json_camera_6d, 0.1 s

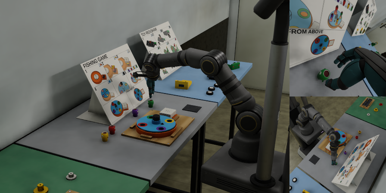R 30 -14 1941, 0 93 36, 10 -36 93, 42, tips 12 12 105, 20 67 105, 5 66 105. Base. Camera 761, 0 -93 -36
{"arm": {"position": [0.030, -0.014, 1.941], "rotation": [-0.995, -0.032, 0.095, 0.100, -0.357, 0.929], "gripper": 0.042, "thumb": [0.012, 0.012, 0.105], "index": [0.020, 0.067, 0.105], "middle": [0.005, 0.066, 0.105]}, "base": [0.000, 0.000, 0.000]}

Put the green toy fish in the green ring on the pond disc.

{"arm": {"position": [0.029, -0.004, 1.949], "rotation": [-0.996, -0.035, 0.085, 0.092, -0.360, 0.928], "gripper": 0.042, "thumb": [0.012, 0.012, 0.105], "index": [0.020, 0.067, 0.105], "middle": [0.005, 0.067, 0.105]}, "base": [0.000, 0.000, 0.000]}
